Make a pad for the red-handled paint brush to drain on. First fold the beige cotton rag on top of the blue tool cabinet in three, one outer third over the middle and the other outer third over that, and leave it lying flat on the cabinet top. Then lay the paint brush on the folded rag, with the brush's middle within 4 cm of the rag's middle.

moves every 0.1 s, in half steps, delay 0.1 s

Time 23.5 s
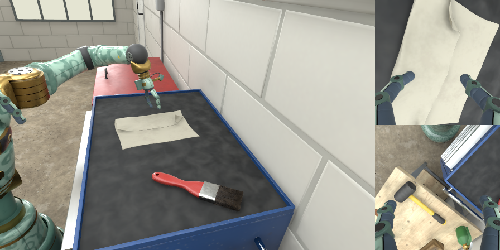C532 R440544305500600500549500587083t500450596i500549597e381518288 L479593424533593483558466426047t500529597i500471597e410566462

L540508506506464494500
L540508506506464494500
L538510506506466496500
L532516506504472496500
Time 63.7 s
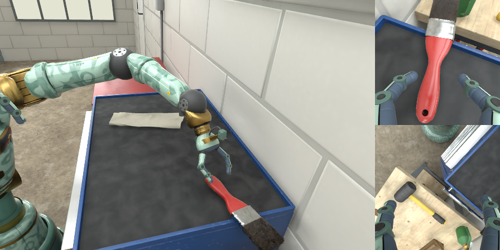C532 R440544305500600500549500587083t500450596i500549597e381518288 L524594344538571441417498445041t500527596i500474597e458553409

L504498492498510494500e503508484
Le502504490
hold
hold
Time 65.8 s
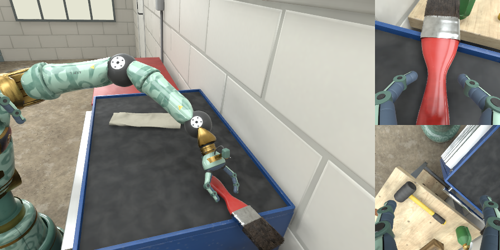C532 R440544305500600500549500587083t500450596i500549597e381518288 L528604339539564433413500450041t500527596i500474597e460555399

hold
L496500500t500495500i500505500
L496502500
L496502500t500495500i500505500
Lt500495500i500506500
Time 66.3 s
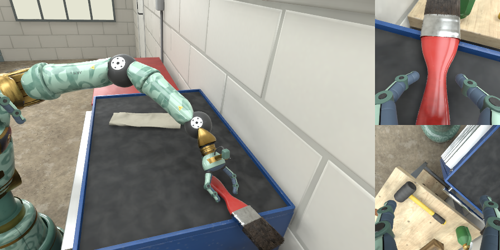C532 R440544305500600500549500587083t500450596i500549597e381518288 L528604340538564433413500450035t500523596i500477597e460555399

Lt500495500i500506500
Lt500495500i500506500
Lt500495500i500506500
Lt500495500i500506499
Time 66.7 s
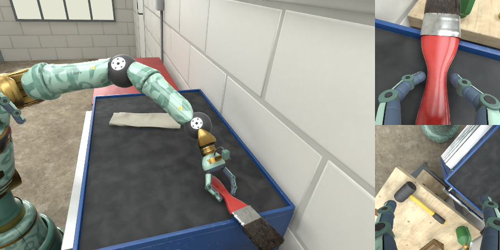C532 R440544305500600500549500587083t500450596i500549597e381518288 L528605340538564433413500450023t500517596i500483597e460555399

Lt500495500i500506499
Lt500492497i500513495
Lt500478488i500532480
Lt500469476i500540460
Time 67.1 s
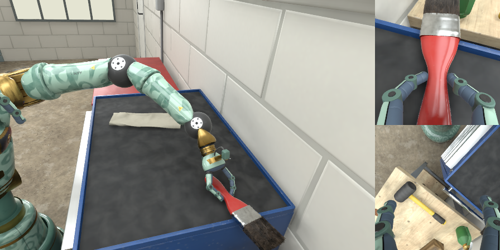C532 R440544305500600500549500587083t500450596i500549597e381518288 L528605340538564433413500450017t500514597i500486597e460555399

Lt500468472i500540454
Lt500468473i500540454
Lt500469475
L494492502t500471477i500542453
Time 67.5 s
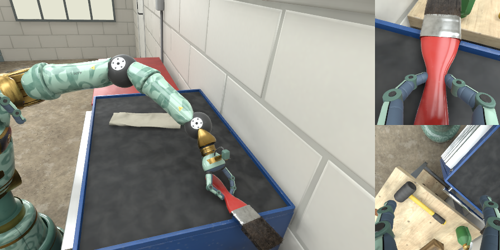C532 R440544305500600500549500587083t500450596i500549597e381518288 L528605340538564433413500450014t500511594i500486596e460555399

L490486508
L483476519500496500500
L475468529500494500500
L464466540502490502500
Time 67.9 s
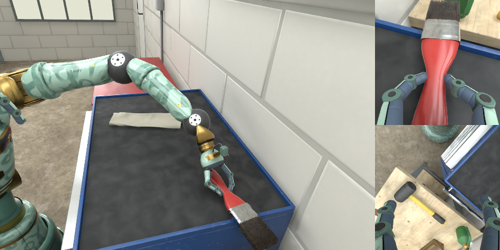C532 R440544305500600500549500587083t500450596i500549597e381518288 L526602341539564434414500449014t500511594i500486597e459552402

L454468548504486502500
L447474555504484504500
L443482561504482504500
L441490565504480504500
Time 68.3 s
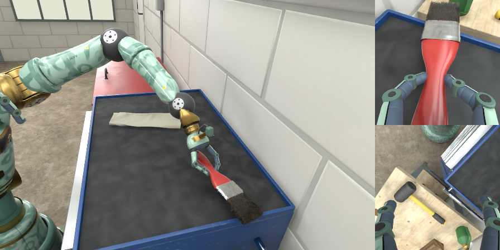C532 R440544305500600500549500587083t500450596i500549597e381518288 L518596352544566439419500441014t500511594i500486597e452539412

L439496569504478506500
L439498569506476506500
L439498569506478504500
L439498569506478504500i500542452
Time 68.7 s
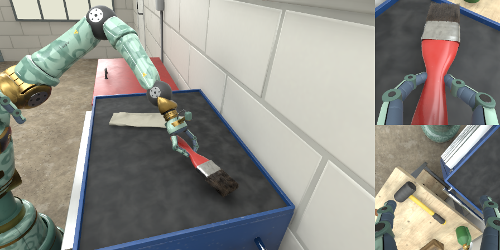C532 R440544305500600500549500587083t500450596i500549597e381518288 L506595367551570449430499429014t500511594i500486597e442527418

L439498569506478506500
L441498567506478506500
L443498563504478504500
L454498550504482504500
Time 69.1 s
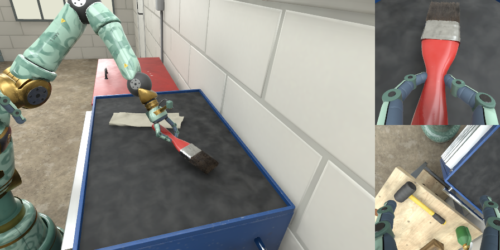C532 R440544305500600500549500587083t500450596i500549597e381518288 L493595382555574461442500418014t500511594i500486597e431518422

L468498536502490502500
L483498517502496502500
hold
hold
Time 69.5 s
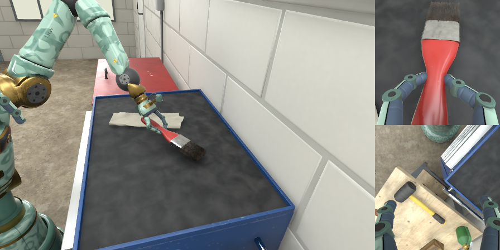C532 R440544305500600500549500587083t500450596i500549597e381518288 L486595390557575467450500413014t500511594i500486597e425515424

hold
hold
hold
R496496500e508506494 L496494500
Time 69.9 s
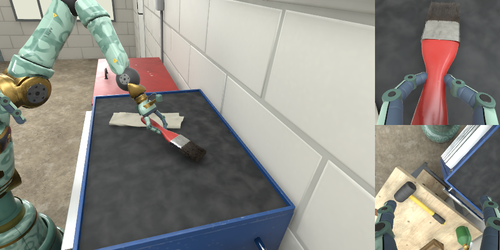C532 R440544305500600500549500587083t500450596i500549597e381518288 L486596390557576468450501413014t500511594i500486597e425515423

R496486500e517512483 L496484500e502490502
R496474498e523510477 L498472500500500498500e502478500
R496462498e523502481 L498460500t500471478i500541451e502464498
R494450498e523494487 L496450500e498456496
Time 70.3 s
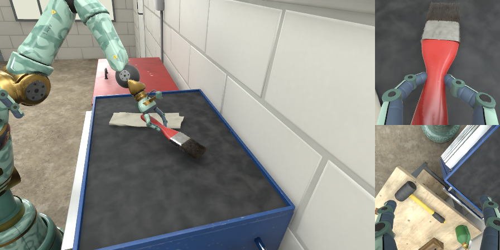C532 R440541305500600500549500587083t500450596i500549597e384519285 L486592390557575468450501413014t500511594i500486597e424512424

R494444500e524486495 L496444500e494454496
R496452500e520482499 L496450498e498456496
R498458500e514476499 L498456498e502460498
R498460498e508470502 L498458500e504462498
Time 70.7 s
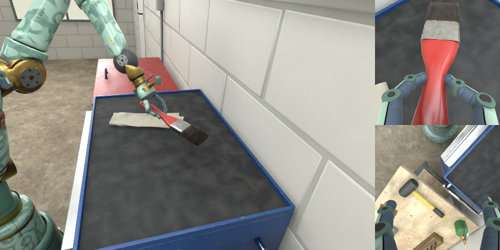C532 R440530305500600500549500587083t500450596i500549597e388516283 L486582390557575468450501413014t500511594i500486596e423502424

R496458500e504464504 L496458500e502460498
R496458500e502462504 L496456500e502460498
R496458500e502460504 L498456500e504460498
R496460498e500460502 L498460500e506462498
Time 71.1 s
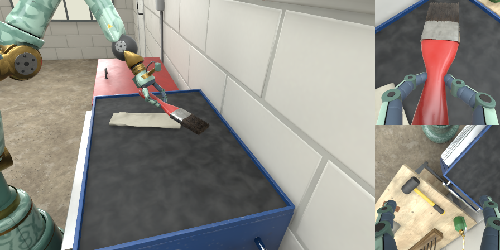C532 R440522305500600500549500587083t500450596i500549597e388509284 L486573390557575468450501413014t500511594i500486596e423494424

R498462498e500462502 L496460498e506462498
R498460498e502460504 L496458498e504460498
R496458500e502460504 L498456500e504460498
R496462500e500462502 L498460500e506462498
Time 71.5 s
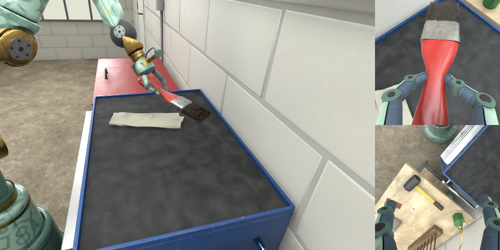C532 R440513305500600500549500587083t500450596i500549597e388500284 L486564390557575468450501413014t500511594i500486596e423485424

R496470498e500466498 L496470498e512468499
R496484498e500480498 L496482498e512480499
hold
hold
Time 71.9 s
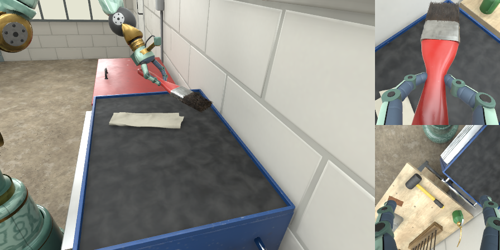C532 R440507305500600500549500587083t500450596i500549597e388493284 L486558390557575468450501413014t500511594i500486596e424478424

hold
L496496500
hold
L492502504500496500500
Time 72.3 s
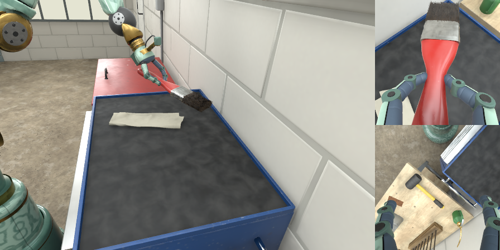C532 R440507305500600500549500587083t500450596i500549597e388493284 L486558390557575468450501413014t500511594i500486596e424478424

L485512513500492498500t500471479
L473528527498484496500
L464544542498476492500e509524530
L454556550498472492500e512540549
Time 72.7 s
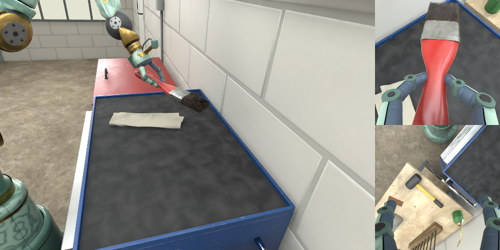C532 R440507305500600500549500587083t500450596i500549597e388493284 L484561393560574471456501410014t500511595i500486596e425479425

L451560554498470492500e515550555
L451560556498468492500e517556553
L451562554500468492500e516562549
L451562554500468492500
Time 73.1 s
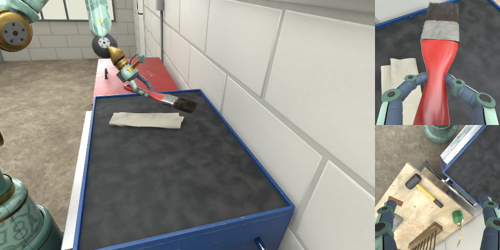C532 R440507305500600500549500587083t500450596i500549597e388493284 L475574405569570484477501403014t500511595i500486596e427489437

L450560552498470492500
L454558548498474492500
L462558544500478494500
L468554536500484496500
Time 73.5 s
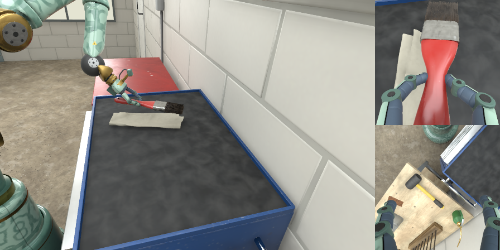C532 R440507305500600500549500587083t500450596i500549597e388493284 L465588417575566499499500400014t500511595i500486596e429504446

L473548525500490496500
L481542517
L488532511500498500500
L494524504500498500500
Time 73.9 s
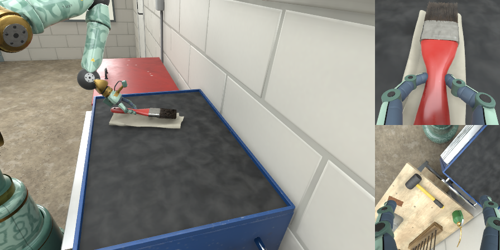C532 R440507305500600500549500587083t500450596i500549597e388493284 L460599423576564505507500400014t500511595i500487596e429516451

L498520500
L498514500
L496510500
hold
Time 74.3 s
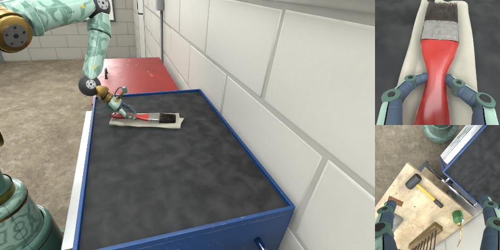C532 R440507305500600500549500587083t500450596i500549597e388493284 L460604424576564506508500400014t500511595i500487596e429522453

L498500498
hold
hold
hold
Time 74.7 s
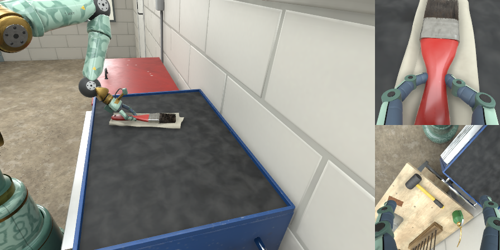C532 R440507305500600500549500587083t500450596i500549597e388493284 L460605424576564506508500400014t500511595i500487596e429523453

Lt500483491i500530480
Lt500499500i500503500
Lt500502500i500498500
Lt500503500i500496500
Lt500510500i500490500
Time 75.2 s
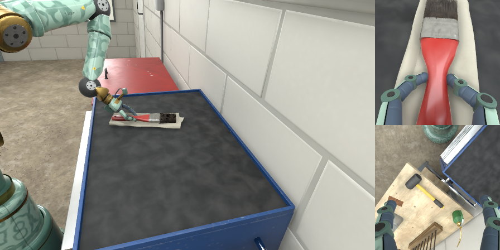C532 R440507305500600500549500587083t500450596i500549597e388493284 L460605424576564506508500400018t500514596i500485596e429523453

Lt500522500i500479500
Lt500517500i500483500
Lt500510500i500489500
hold
